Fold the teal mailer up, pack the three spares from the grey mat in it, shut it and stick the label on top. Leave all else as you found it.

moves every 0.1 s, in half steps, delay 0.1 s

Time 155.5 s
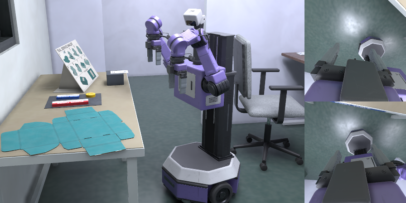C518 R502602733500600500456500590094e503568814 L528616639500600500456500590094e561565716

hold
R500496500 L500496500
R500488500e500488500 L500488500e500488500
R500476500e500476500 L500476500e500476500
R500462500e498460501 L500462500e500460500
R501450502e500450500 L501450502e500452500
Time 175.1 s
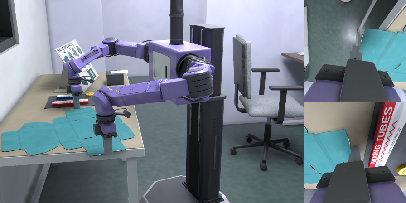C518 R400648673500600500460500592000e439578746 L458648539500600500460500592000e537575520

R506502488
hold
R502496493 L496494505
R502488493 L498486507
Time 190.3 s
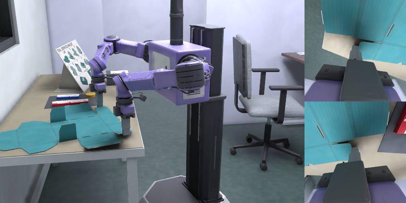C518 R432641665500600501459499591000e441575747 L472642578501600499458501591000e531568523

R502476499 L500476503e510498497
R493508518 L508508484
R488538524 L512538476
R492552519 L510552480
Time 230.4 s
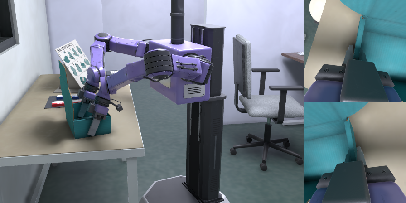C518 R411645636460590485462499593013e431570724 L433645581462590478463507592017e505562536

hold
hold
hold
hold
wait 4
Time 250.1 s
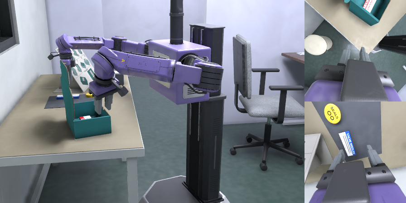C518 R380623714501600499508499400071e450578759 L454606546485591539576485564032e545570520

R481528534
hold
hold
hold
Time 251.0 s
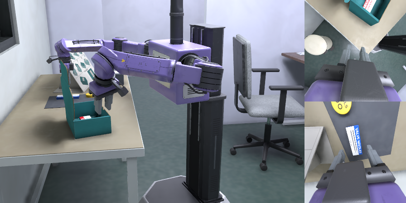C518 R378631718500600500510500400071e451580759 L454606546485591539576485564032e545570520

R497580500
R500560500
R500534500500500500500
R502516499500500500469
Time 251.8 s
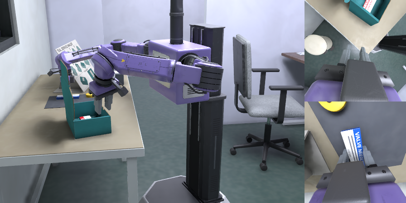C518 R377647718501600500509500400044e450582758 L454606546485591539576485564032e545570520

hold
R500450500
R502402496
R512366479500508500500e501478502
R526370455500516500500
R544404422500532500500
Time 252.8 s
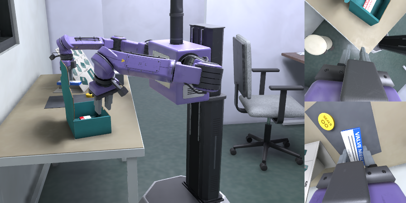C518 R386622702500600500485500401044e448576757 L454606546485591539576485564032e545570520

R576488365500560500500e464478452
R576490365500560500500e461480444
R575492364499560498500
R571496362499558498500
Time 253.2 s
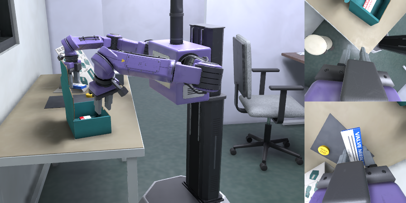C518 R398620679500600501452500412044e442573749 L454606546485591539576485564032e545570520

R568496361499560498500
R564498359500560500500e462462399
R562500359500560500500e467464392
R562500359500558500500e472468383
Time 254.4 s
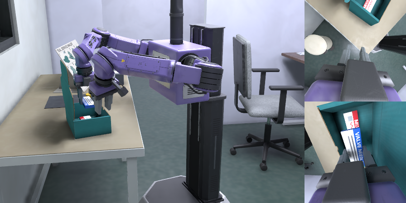C518 R428621609501600501407501462044e432559692 L454606546485591539576485564032e545570520

hold
R501502494
hold
hold
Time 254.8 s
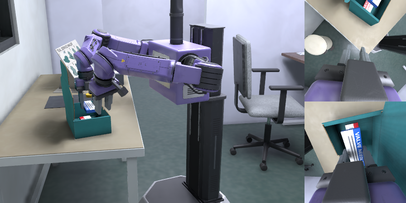C518 R429623603500600500407500462044e433560686 L454606546485591539576485564032e545570520

hold
R500528500
R501556502e492532499
R503578500500498500500
R502580499
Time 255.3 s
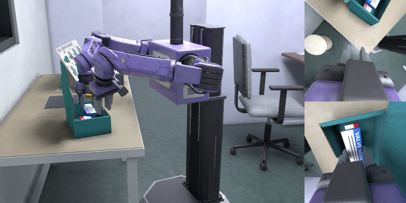C518 R430628603500600500407501462044e433562686 L454606546485591539576485564032e545570520

R500568500
R501554502498500501500
R501538502
R500528500
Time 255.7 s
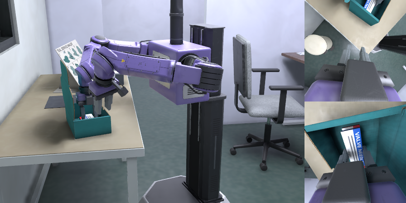C518 R430640603500600500408500461044e432568685 L454606546485591539576485564032e545570520

R500516500
R500508500500500500512e497514500
Re498508501
hold
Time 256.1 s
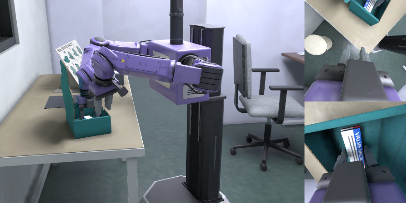C518 R430642603500600500408500461056e431570685 L454606546485591539576485564032e545570520

hold
hold
hold
R500450500
R498404507e505452514
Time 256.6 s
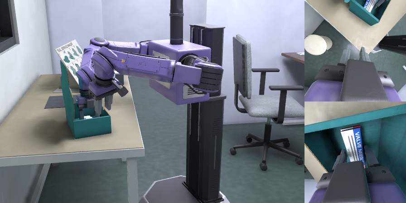C518 R430642603500600500408500461056e431571685 L454606546485591539576485564032e545570520

R489374528e503436538
R477384560e498444564
R461420594e492462593
R450458620e490482617
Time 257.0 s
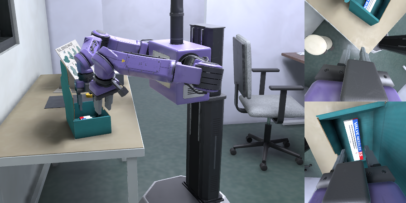C518 R427624608499600499408499461056e432562691 L454606545485591539576485564032e545570520

R445484636e493500630
R444494642502500499526e500508633
R442498643e508514631
R442500643e518518627
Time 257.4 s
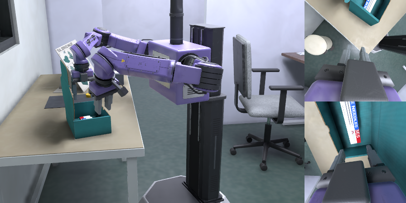C518 R417620633499600499408499462082e431561717 L454606546485591539576485564032e545570520

R441500644e524522619
R444500645e533524618
R449500646e541526614
R459502648e549528608
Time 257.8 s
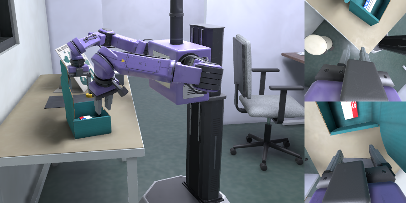C518 R409619654500600499408499462082e435564732 L454606546485591539576485564032e545570520

R474504652e559532608
R488506654e570540610
R499508656
R506508655
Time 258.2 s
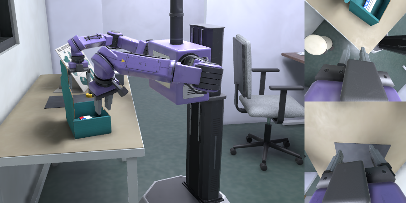C518 R405620679500600499408499461082e444569751 L454606546485591539576485564032e545570520

R508510654
R510510653
R510514653
R510518647
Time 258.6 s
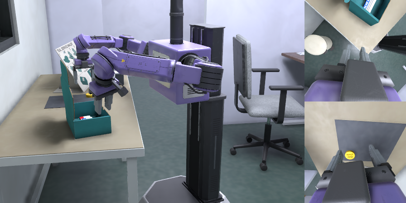C518 R407621708499600499408499462082e464579769 L454606546485591539576485564032e545570520

R509528618
R507534582
R505530544
hold
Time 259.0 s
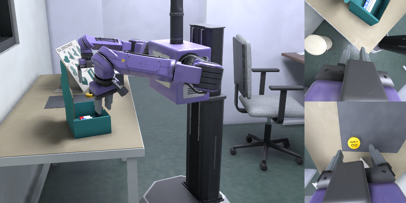C518 R408625723500600499408499461082e473584774 L454606546485591539576485564032e545570520

hold
hold
hold
R498530501
R498562504
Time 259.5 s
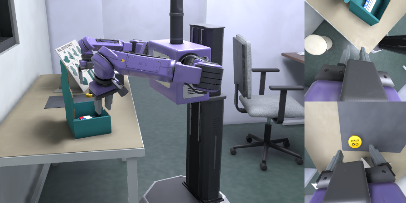C518 R409627725500600500408500462082e475585774 L454606546485591539576485564032e545570520

R498588504
R500592503
R500578503500500500500
R501560502
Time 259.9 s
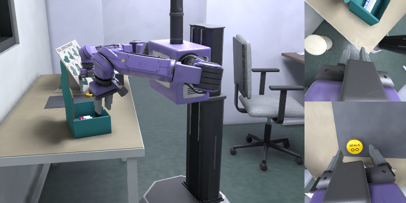C518 R408641725500600500408500462082e476586774 L454606546485591539576485564032e545570520

R500534500
R500516500500500500469
hold
hold
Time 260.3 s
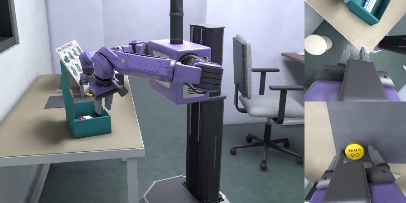C518 R408647725501600500408501462054e476586774 L454606546485591539576485564032e545570520

hold
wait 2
R500450500
R499400496
R498366474
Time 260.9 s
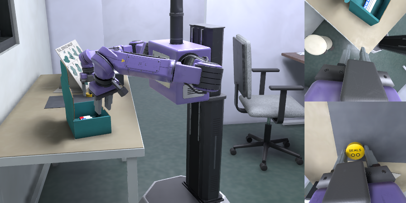C518 R408640725501600500408501462054e476586774 L454606546485591539576485564032e545570520

R498370447
R495404406
R494442375500500500500
R492472353
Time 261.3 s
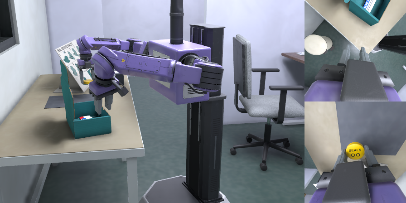C518 R407623713500600500408500462054e466580770 L454606546485591539576485564032e545570520

R494484345
R492490343e402452416
R495490344
R500492343
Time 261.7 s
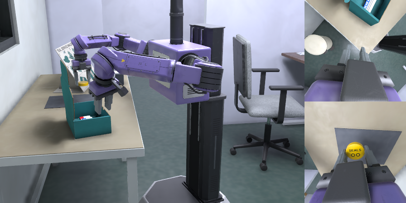C518 R406621690500600501408501462054e454573761 L454606546485591539576485564032e545570520

R507492342
R521496344e434464389
R534498349e446470391
R548500351e454476389
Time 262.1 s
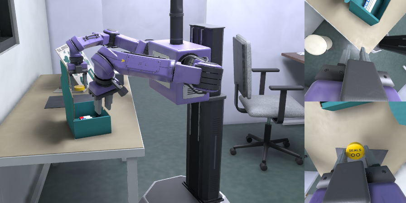C518 R408620661501600501408501462054e437565739 L454606546485591539576485564032e545570520

R555502354e462476383
R561504354e470478377
R559506358e479484378
R546514385
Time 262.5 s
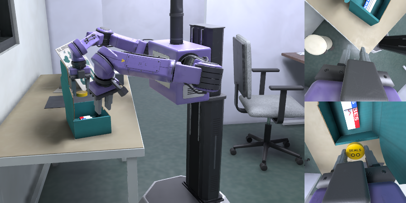C518 R415620640500600501408501462054e433562724 L454606546485591539576485564032e545570520

R531520414
R514516452
R506510478
hold
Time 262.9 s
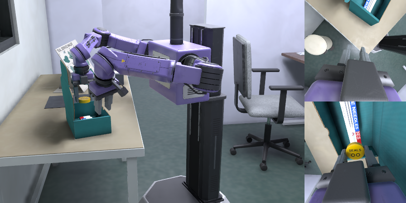C518 R420623626500600500408500462054e430561708 L454606546485591539576485564032e545570520

hold
hold
hold
R498526504
R498554507
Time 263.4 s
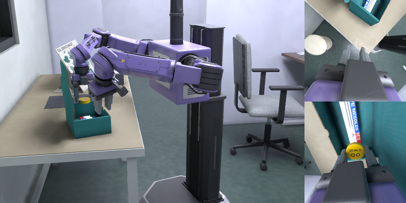C518 R420623625500600500408500462054e430561709 L454606546485591539576485564032e545570520

R499578508e490542503
R498582504e490544503
R500570503e492538499
R500554500e494528499
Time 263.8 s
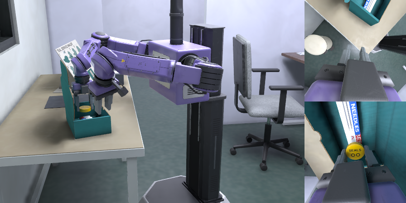C518 R420635626500600500408500462054e429566709 L454606546485591539576485564032e545570520

R502538499e496522498
R500528500
R500518500
R500508500500500500513
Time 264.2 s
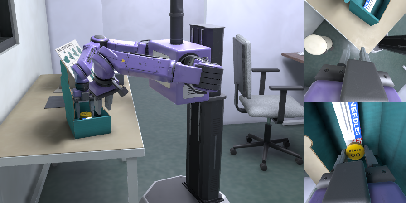C518 R420642626500600500408500462054e428571708 L454606546485591539576485564032e545570520

R501502502
hold
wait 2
R500500500
hold
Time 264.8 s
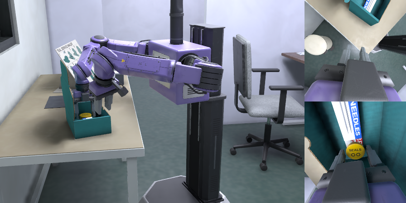C518 R420642626500600500408500462067e428571708 L454606546485591539576485564032e545570520

hold
R500454500 L461488502505508506500
R500408503e509454508 L421476504507516512504
R496370511e514436519 L389468506510520517500
R493364528497500500500e516442535 L380466507510522520500
R488372551488500494500 L379466508510522520500
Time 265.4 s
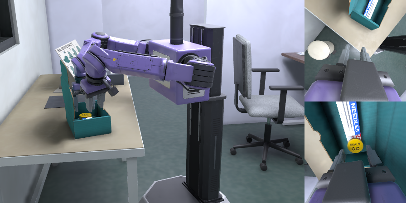C518 R420631627500600500408500462067e429565710 L444603546483589543581487558036e536567521

R484384575474500489469 L377464510511522522500
R474396595460500483500 L377466510511520522500
R465404604448500477500 L380466510511520522500e380504557
R454412605442498473500 L398472507507516520500
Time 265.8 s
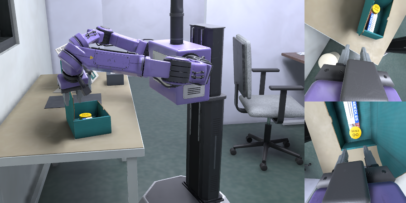C518 R418611637504599488408499462036e433560726 L424597547480583552589493546036e517565528

R440418600440498473500 L422478506506512515500
R423422590440500473500 L454488502
R411426572440500473500
R404434522441500474500e498530504 L492498499500500503500
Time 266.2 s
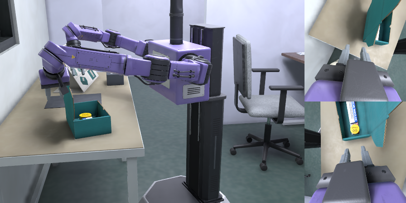C518 R409596654518588455408500461036e442568748 L410593549478579557592499538036e502566537

R403444468441500474500e466528458 L499500498
R407456420440500473500e450526427
R412462396440500473500e446524408
R415466386438502474500e449532396
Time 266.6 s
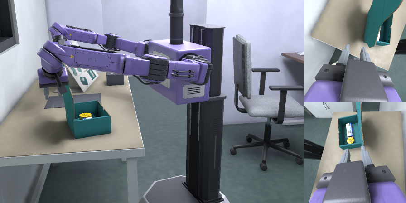C518 R393586653530564429408500461036e439572744 L409593549477579557592500538036e502566537

R420468387439502476500
R432474403449502478500
R448480424461502484500
R471488454476502491500 L500500500
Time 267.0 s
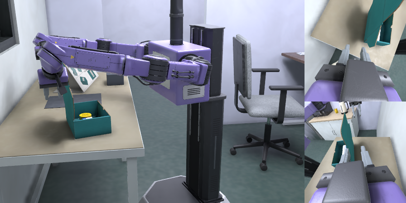C518 R379581636537532413408500461036e430577726 L409593549477579557592500538036e502566537

hold
R497498492
hold
hold
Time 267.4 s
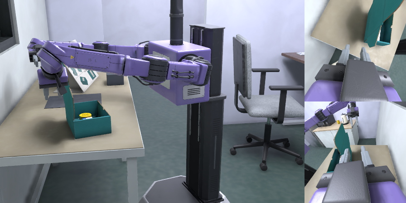C518 R375579631538521410408499461036e428579718 L409593549477579557592500538036e501566538

hold
hold
B499500500
B490500500
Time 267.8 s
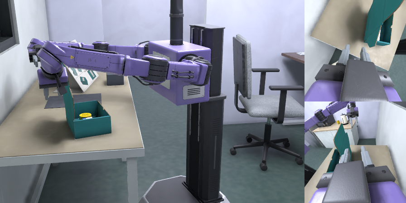C518 R375579630538521410408500461036e428579718 L409593549477579557592500538036e501566538

B475500501
B461500501
B454500502
B456500502
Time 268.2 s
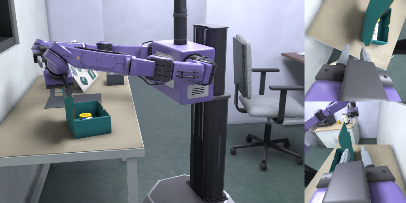C518 R385580634538521410408500461036e441579723 L419593553477579557592499538036e514566543

B467500502
B485500501
hold
hold
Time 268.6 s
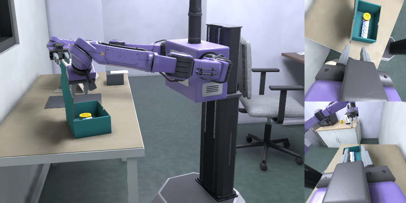C518 R397578638538521410408499461036e449579726 L431592557476579557592500539036e523566546

hold
R504496502500500500500
R504496502
hold
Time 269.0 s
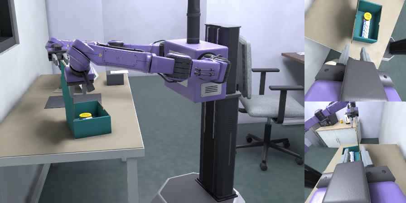C518 R396579638538521410408500461036e449579726 L430593556476579557592500539036e523566546

hold
hold
hold
hold
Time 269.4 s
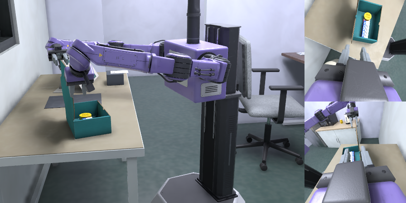C518 R396579638538521410408500461036e449579726 L430593556476579557592500539036e523566546

Le499508498
Le496516498
Le496524498
hold
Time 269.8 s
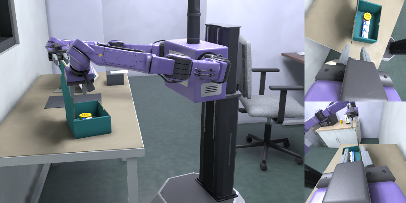C518 R396579638538521410408500461036e449579726 L430593556476579557592500539036e522568546

hold
hold
hold
R502504473502502499500 L480512513502502499500
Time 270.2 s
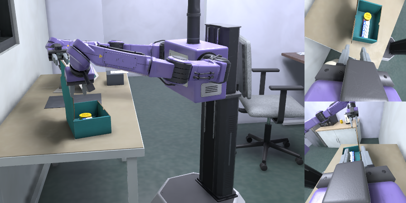C518 R396579638538521410408500461036e449579726 L430593556476579557592500539036e522570546

R506510445500504497500 L460526527500504497500
R515514424502504496500 L454546542
R521518422500504497500 L464558545500504497500
R525514434 L477554540e489530508
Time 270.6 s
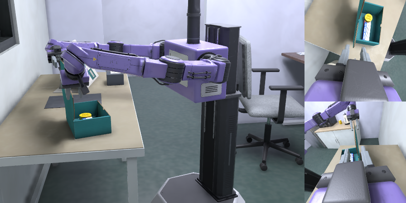C518 R397581629537521409407502462036e448579723 L424598561479579557593498537036e516570551

R522510449 L490542530
R513506470 L493524518
R505504486500502500464 L497512510500500500464
hold
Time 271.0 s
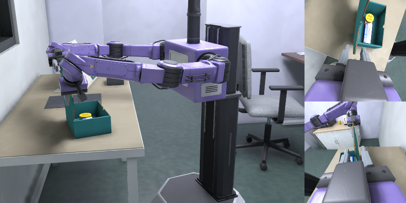C518 R400583621536521409407502463036e448580720 L422605566480579558593498536034e514575552

hold
R501498502
hold
R504500502500500503500 L503500500500500503500
R508502504498500507500 L503502500499500506500
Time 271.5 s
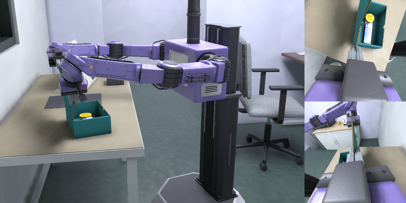C518 R400583621536521409407502464006e448580721 L422605566480579558593498536005e515575551

R511502504491500524500 L503502500500500503500
R512504506484500542500
R512506506476498561500 L498502497502500496500
R513510508471498574500e508530551 L495502496e491500512
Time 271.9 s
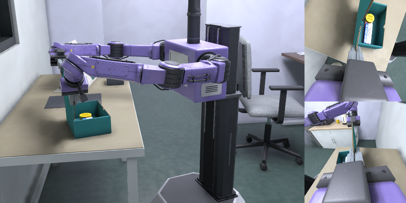C518 R402583621533520408407490464006e448580724 L423605566478579558593499536005e516575550

R513514508467500582500 L495502496502498493500e482498519
R512518506465500586500 L495502496502498493500
R511522504464500589500 L495502496502498493500
R508524504464500589500 L493502498502500493500
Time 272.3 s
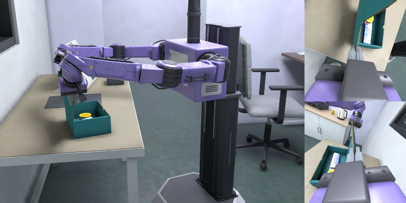C518 R404584622525517405422445470006e450586733 L422605566480578559593497536005e513575553

R505528504464500589500 L493502498502500493500
R504530502464500589500 L493504498502500493500
R502532503464498589500
R501532502466498588500
